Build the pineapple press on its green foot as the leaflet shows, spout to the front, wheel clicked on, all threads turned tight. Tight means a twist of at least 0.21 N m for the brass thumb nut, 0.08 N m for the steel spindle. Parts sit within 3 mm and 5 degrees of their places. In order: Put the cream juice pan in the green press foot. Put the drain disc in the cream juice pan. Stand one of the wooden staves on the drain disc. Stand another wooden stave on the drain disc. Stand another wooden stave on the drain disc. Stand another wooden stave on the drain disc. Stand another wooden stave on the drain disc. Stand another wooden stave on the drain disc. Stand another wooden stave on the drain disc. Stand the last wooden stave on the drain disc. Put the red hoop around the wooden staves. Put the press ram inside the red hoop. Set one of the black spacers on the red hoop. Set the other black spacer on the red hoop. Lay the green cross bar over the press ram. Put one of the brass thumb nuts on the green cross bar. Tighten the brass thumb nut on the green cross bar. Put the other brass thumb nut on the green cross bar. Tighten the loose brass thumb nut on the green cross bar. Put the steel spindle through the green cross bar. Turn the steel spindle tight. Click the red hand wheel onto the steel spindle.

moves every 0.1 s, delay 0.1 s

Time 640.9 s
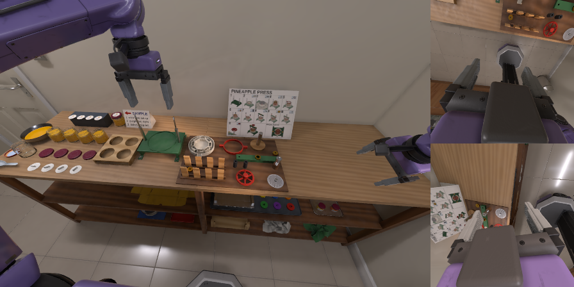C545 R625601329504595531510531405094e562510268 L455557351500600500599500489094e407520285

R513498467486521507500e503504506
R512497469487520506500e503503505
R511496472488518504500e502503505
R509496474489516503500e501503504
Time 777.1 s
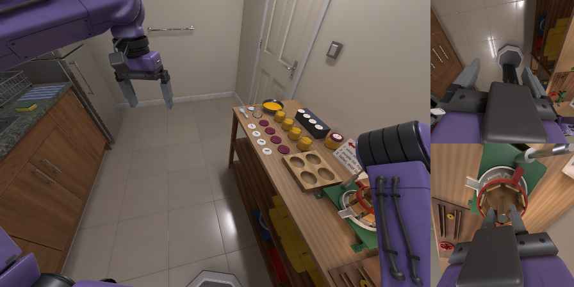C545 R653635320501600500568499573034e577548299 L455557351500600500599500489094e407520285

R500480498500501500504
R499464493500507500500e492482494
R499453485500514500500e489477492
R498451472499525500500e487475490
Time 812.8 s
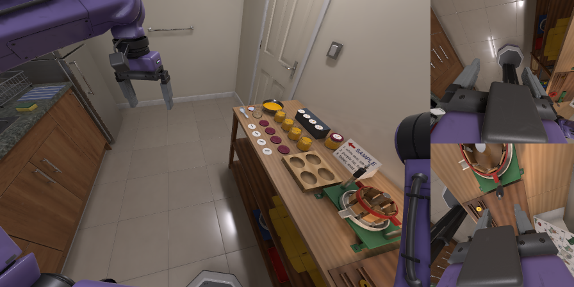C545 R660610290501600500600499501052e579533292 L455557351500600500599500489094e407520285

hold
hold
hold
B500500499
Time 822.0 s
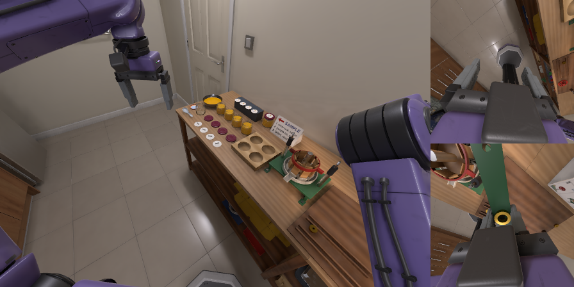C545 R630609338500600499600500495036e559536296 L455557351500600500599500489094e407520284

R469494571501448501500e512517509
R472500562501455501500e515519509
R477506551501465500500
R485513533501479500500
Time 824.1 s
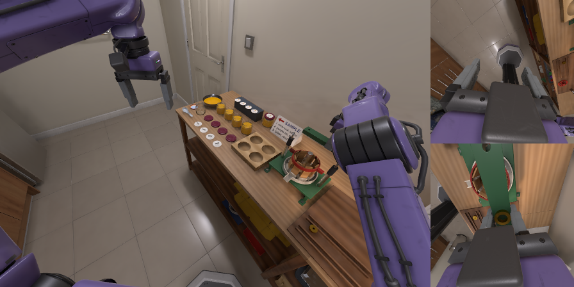C545 R618613365500600500583500556036e565546300 L455557351500600500599500489094e407520284

hold
hold
R492498503
R483498507
R472499511
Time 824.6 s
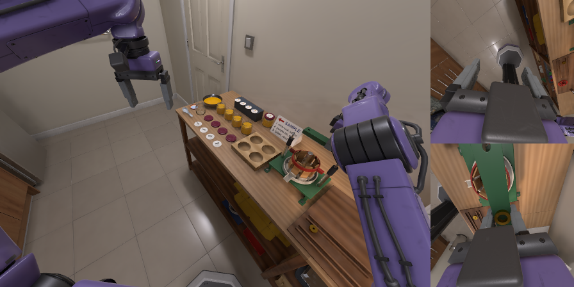C545 R616613366500600500583500556036e564546300 L455557351500600500599500489094e407520284

R467499513
R472502510
R483505506
R494505501
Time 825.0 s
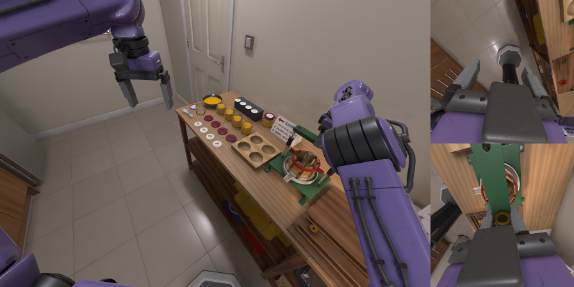C545 R607613370500600500583500556036e561546301 L455557351500600500599500489094e407520284

hold
hold
hold
hold
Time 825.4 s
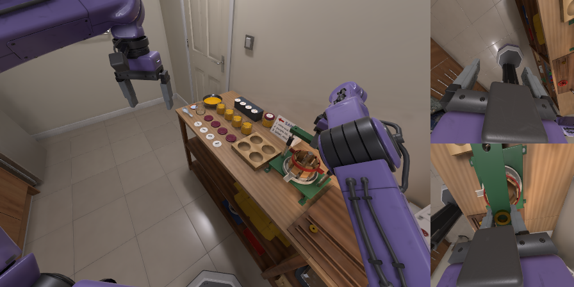C545 R606615370500600500583500556036e559547301 L455557351500600500599500489094e407520284

R499498499
R499500499
R499503499
R499504499e496504501
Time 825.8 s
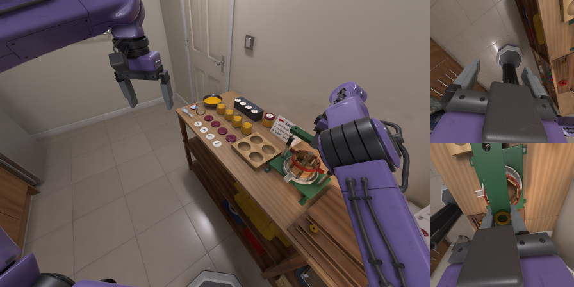C545 R606615370500600500583500556036e560547301 L455557351500600500599500489094e407520284

R500505499
R500506499
R500508499
R500510499
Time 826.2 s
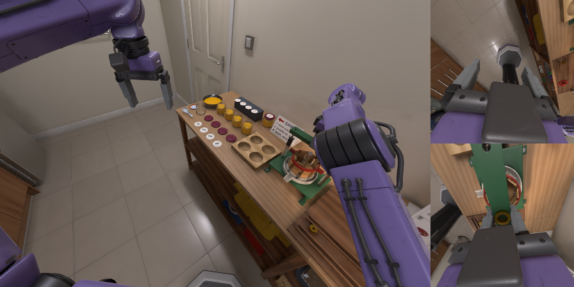C545 R606616370501600500583499556036e559548302 L455557351500600500599500489094e408520285

R501499500500500500500
R500499500500500501500
hold
hold
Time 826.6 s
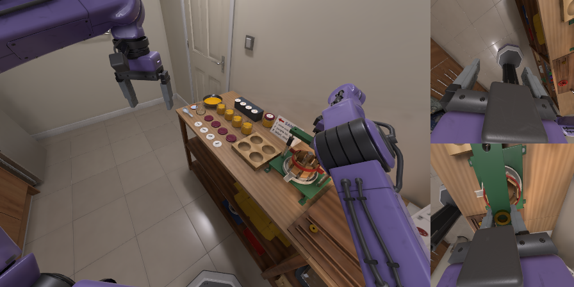C545 R606616370501600501583499556036e559548301 L455557351500600500599500489094e407520284

hold
hold
hold
R499498499
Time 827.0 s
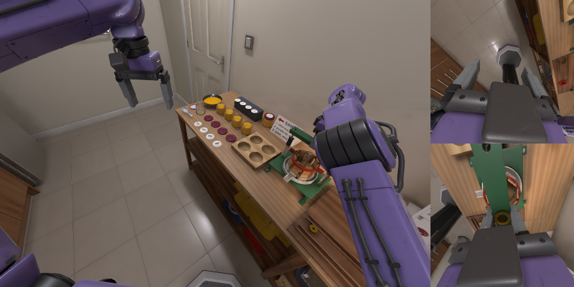C545 R606616370500600501583499556036e559548301 L455557351500600500599500489094e407520284

R499499499
R500501499
R500503499
R499504499
R499504499
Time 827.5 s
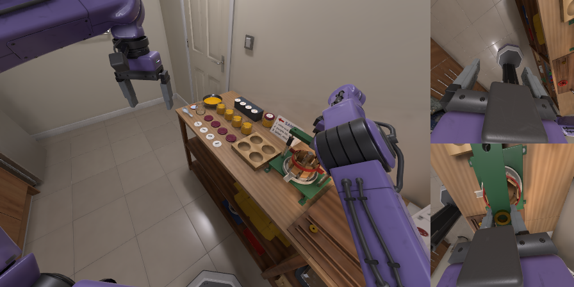C545 R606618370500600501583499556036e559548301 L455557351500600500599500489094e407520284

R499504499
R499505499
R499504499
R499504499
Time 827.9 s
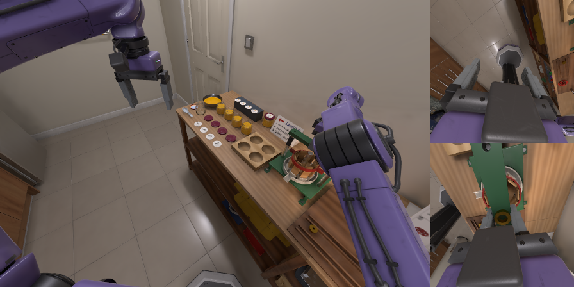C545 R606619370500600501583499556036e558549301 L455557351500600500599500489094e407520284

R499504499
R499505499
R499505499
R499504499
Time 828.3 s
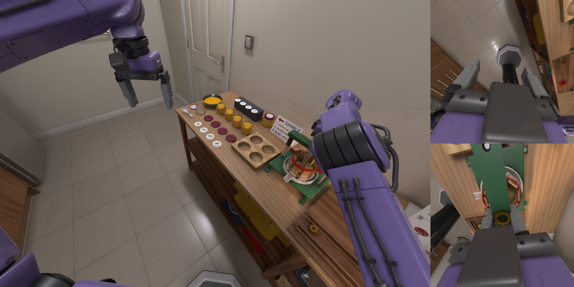C545 R606622370500600501583499556036e558550302 L455557351500600500599500489094e407520284

R499504499
R499504499
R499504499
R499504499
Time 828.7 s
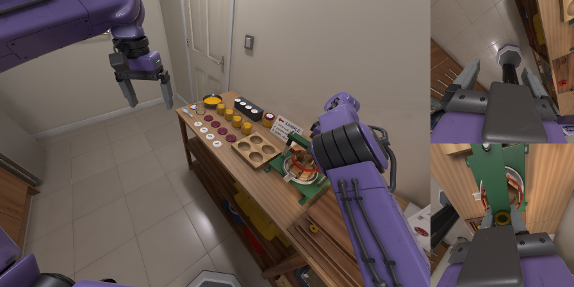C545 R606624370500600501583499556036e559551302 L455557351500600500599500489094e407520284

hold
R499502499499500500512
hold
hold
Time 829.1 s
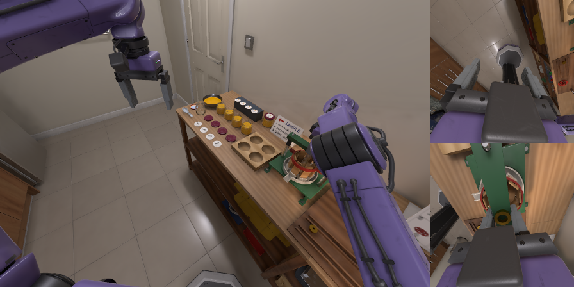C545 R606625370501600500583499556048e559551302 L455557351500600500599500489094e407520284

hold
R501500500
hold
hold
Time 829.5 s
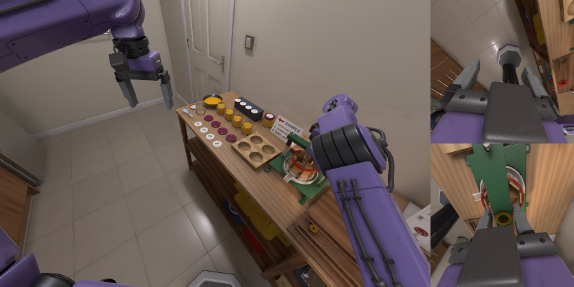C545 R606625370500600500583500556048e559552303 L455557351500600500599500489094e407520284

hold
R500491500
R500482499500500500488
R500470497501502500500e496486496
R499464491500505500500e492481493
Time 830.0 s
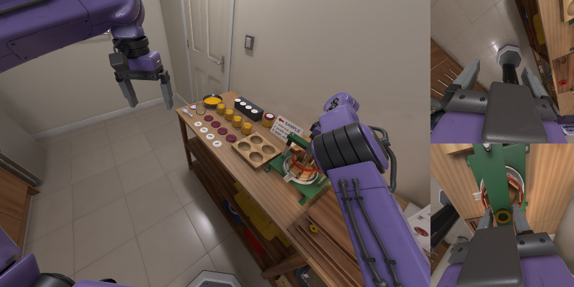C545 R606623370501600500583500556037e559550302 L455557351500600500599500489094e407520284

R497468482500510500500
R495479472500514500500
R495493460500520501500e478469482
R495501452500524501500e480464477
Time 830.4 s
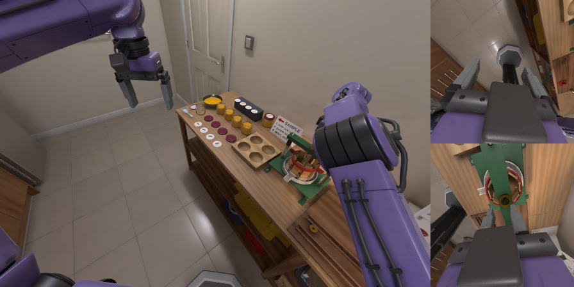C545 R605612364500600501589499545036e553541298 L455557351500600500599500489094e407520285

R495512447499527501500e485464475
R494522446499528500500e490468476
R494530448499529500500e497473479
R494535451499531500500e504477482
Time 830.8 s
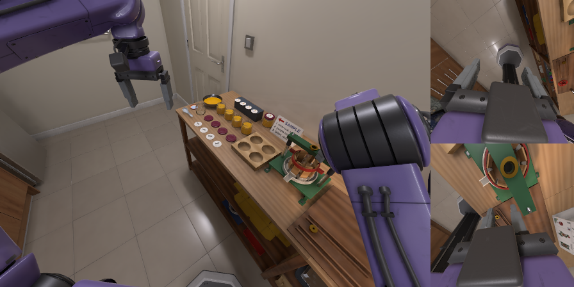C545 R603617346500600501599500515036e548529289 L455557351500600500599500489094e407520285

R494541451499535500500e512480485
R494546449499539500500e519482488
R493551448500541501500e524488493
R493554448500542501500e521498501
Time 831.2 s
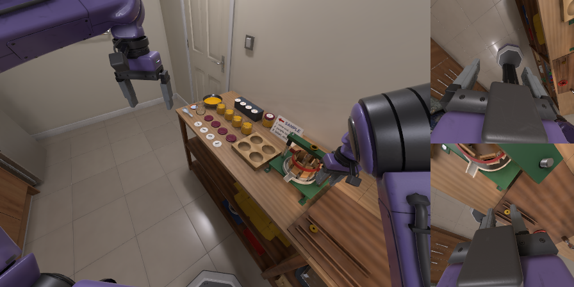C545 R602629330500600500597500478036e552524285 L455557351500600500599500489094e407520284

R494557450500543500500e519508509
R495557453499541500500e521515514
R496554462500534500500e526518516
R497548471500525500500e530519515
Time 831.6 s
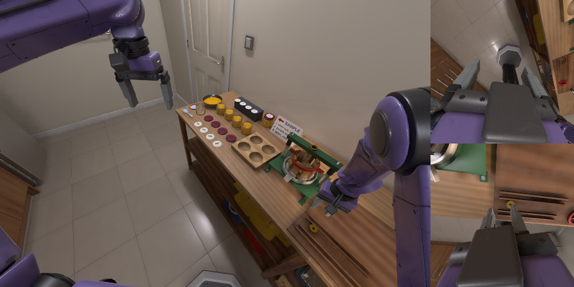C545 R599651311500600500570501429036e562526289 L455557351500600500599500489094e407520285

R498537482500514500500e527517512
R499526491e521513508
R500514497
hold
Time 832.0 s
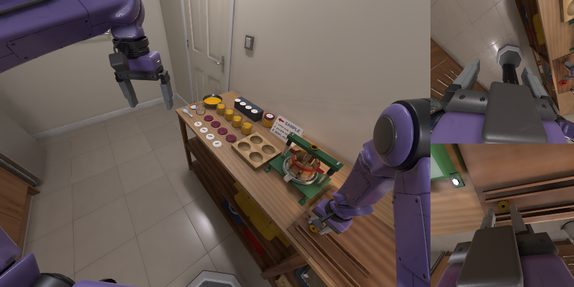C545 R598664305499600500557501418036e570532292 L455557351500600500599500489094e407520285

hold
hold
hold
hold
hold
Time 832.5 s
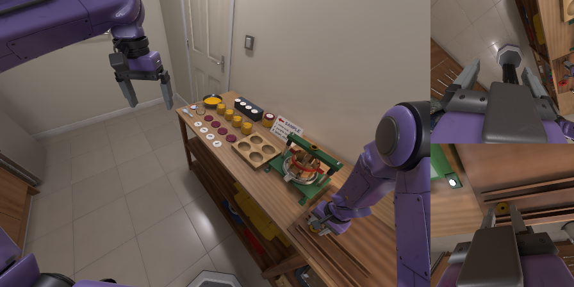C545 R598665305499600500557501418036e570532292 L455557351500600500599500489094e407520285

hold
hold
R500500501
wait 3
R499507499500501499500
R498514498
R498519498
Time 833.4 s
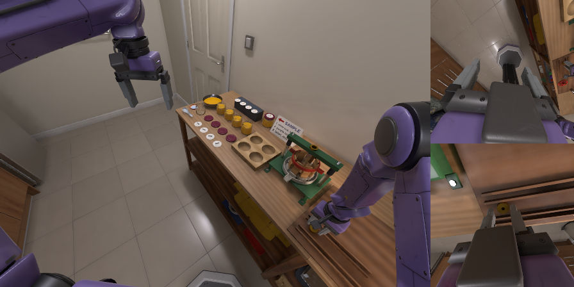C545 R598667305500600500556500417036e571533293 L455557351500600500599500489094e407520285

R499517499
R500512499
hold
hold
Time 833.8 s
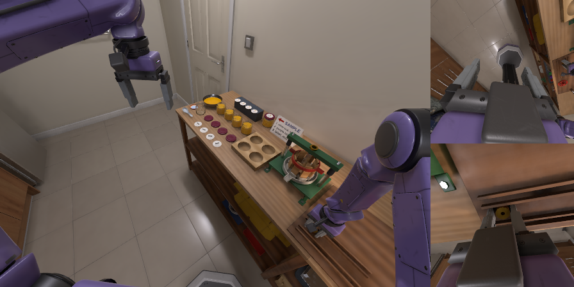C545 R598672304500600500556500417036e575536294 L455557351500600500599500489094e407520284

R500499500500500500464
hold
hold
hold
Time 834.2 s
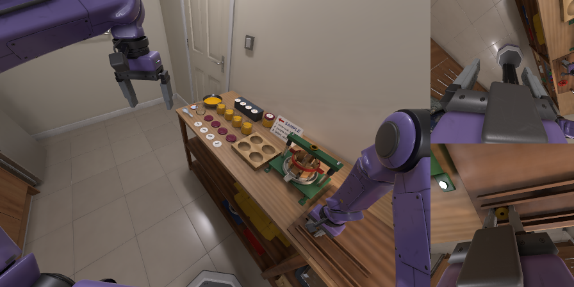C545 R598672304500600500556500417029e575536294 L455557351500600500599500489094e407520285

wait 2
R500492501
R500482502500499500500
R500468507500489500500
R499459513500477500500
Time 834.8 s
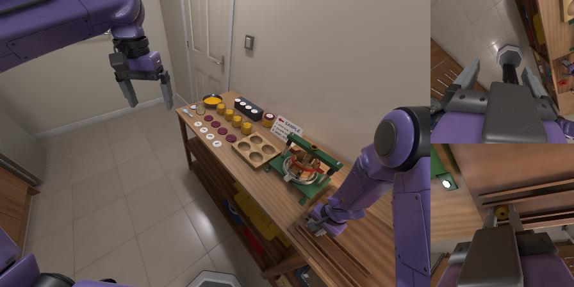C545 R598667305500600500559500419029e571533293 L455557351500600500599500489094e407520284

R498457519500463500500e469477486
R498460523499453500500
R498463526500447500500
R499464528500445500500
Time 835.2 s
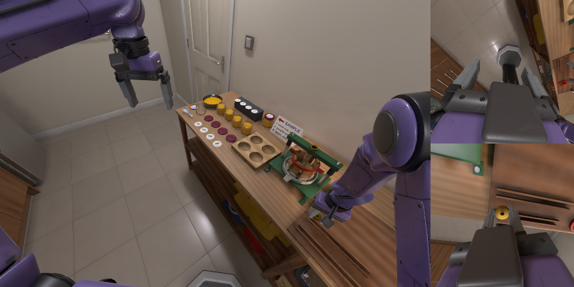C545 R597652313500600500591500458029e562525288 L455557351500600500599500489094e407520285

R499465528500444500500
R499465528500444500500e499487486
R498465528500445500500e502488487
R497464528500445500500e505488487
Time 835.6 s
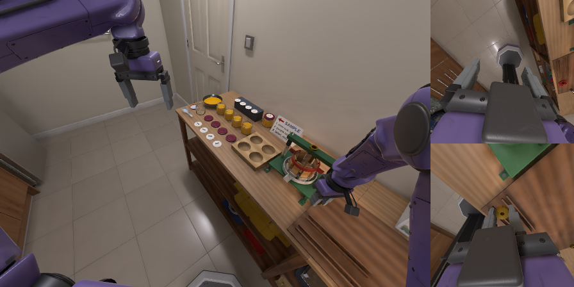C545 R597640323500600500597500525029e562520283 L455557351500600500599500489094e407520285

R497464528500445500500e510489487
R498464528500445500500e513490488
R499465528500445501500e515492489
R499465528500445501500
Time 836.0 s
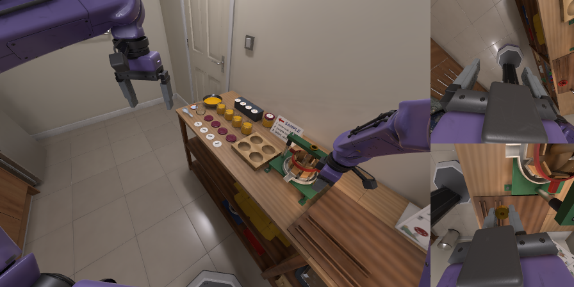C545 R596629331500600500567500574029e564517279 L455557351500600500599500489094e407520285

R498465528500445501500
R498465528501445500500
R498466527501449500500
R499470524501454500500
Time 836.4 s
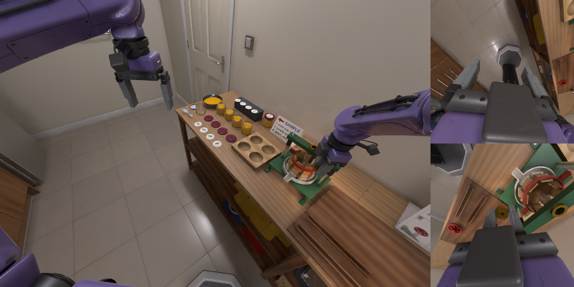C545 R595615342500600500498500600029e573515275 L455557351500600500599500489094e407520285

R499477518500465500500e512502499
R500485512500476500500e507502500
R499492506500488500500
R499497502500495500500
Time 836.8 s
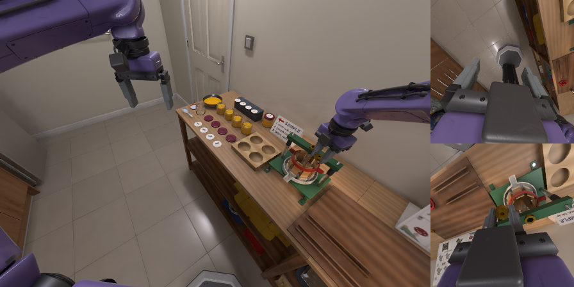C545 R595609347500600499464500593029e576516275 L455557351500600500599500489094e407520284

R499499500
hold
hold
B500500505
B500500519
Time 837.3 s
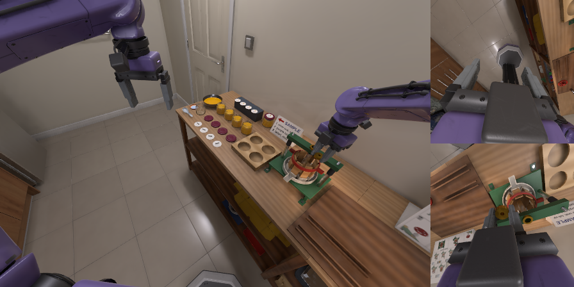C545 R595609347500600499463501593029e576516275 L455557351500600500599500489094e407520285

L499500500 B500500536
L497500500 B500500547
R496499501 B500500544
B500500528
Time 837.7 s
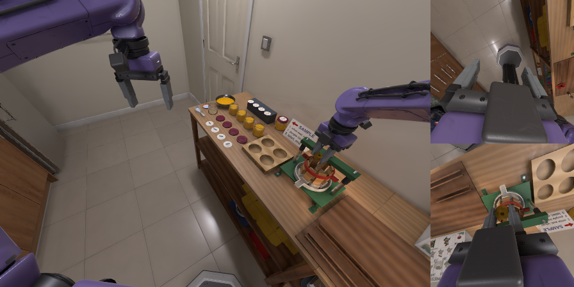C545 R595609347500600499463500593029e577516274 L455557351500600500599500490094e408520286

R501500500 B504500510
R505500498 L505499499 B515500499
B531500497
B545500498
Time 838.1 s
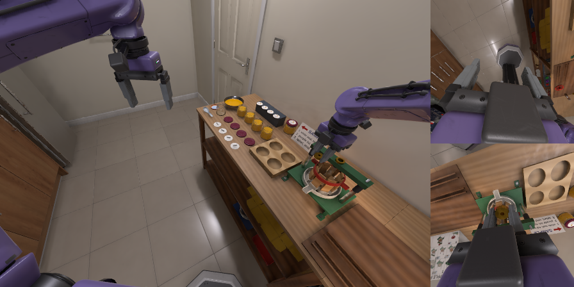C545 R595608348500600500463500593029e576516276 L455557352500600501599500489094e407520285

B555500499
B558500499
R499501502 B556500499
B546500500
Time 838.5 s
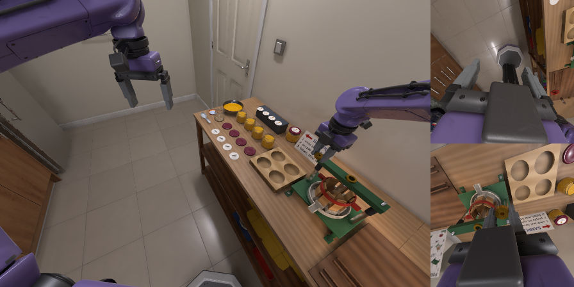C545 R595609347500600499463501593029e577516271 L455558351500600500599500490094e407520280

B533500500
B516500499
B504500491
B499500476
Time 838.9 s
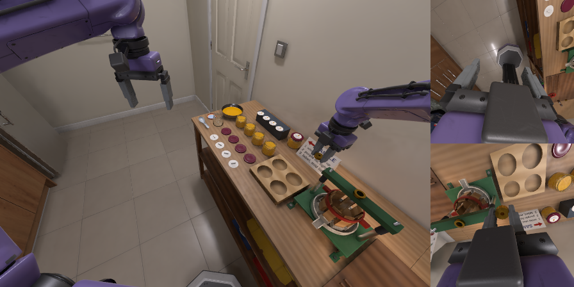C545 R595609347500600499463501593029e576516274 L455558351500600499599500489094e407520283

B499500461
R503500499 L504500500 B500500456
B500500465
hold
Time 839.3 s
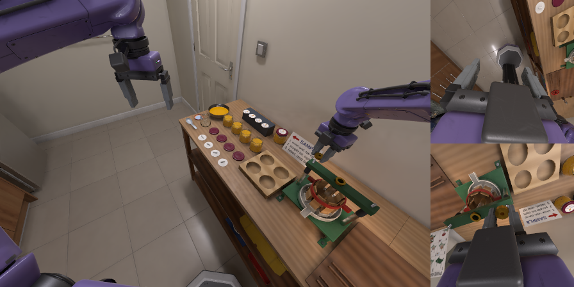C545 R595609347499600499463500593029e576516275 L455557351500600500599500489094e407520285

R497499501 L496500499
hold
L495499498
hold
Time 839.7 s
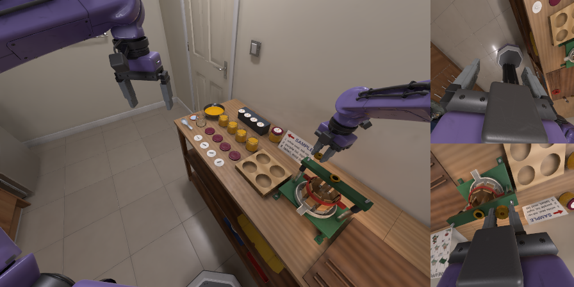C545 R595608348500600499463501593029e577516275 L455557351500600500599500490094e408520285

hold
hold
hold
hold
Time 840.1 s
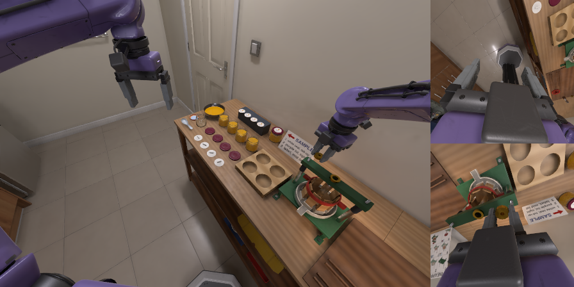C545 R595609347499600499463501593029e576516275 L455557351500600500599500489094e407520284

hold
hold
hold
R501497502500494500500
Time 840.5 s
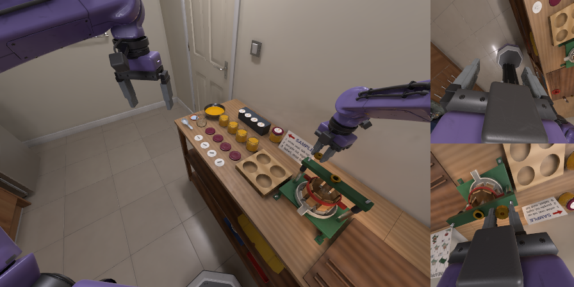C545 R595609347500600499463501593029e577516275 L455557351500600500599500489094e407520285

R500494504500486500500
R499488509500474500500
R499486512500466500500
R500487514501468500500
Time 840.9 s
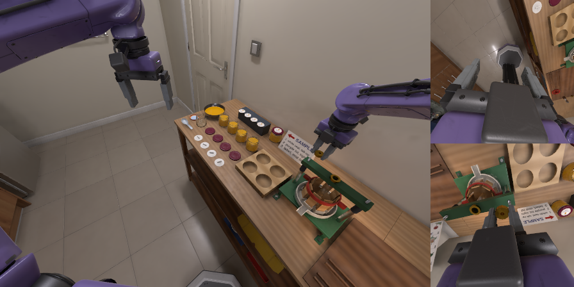C545 R595606349500600499446501584029e579516275 L455557351500600500599500489094e407520285

R501493514501475500500
R501501510500486501500
R500507506
R500507503
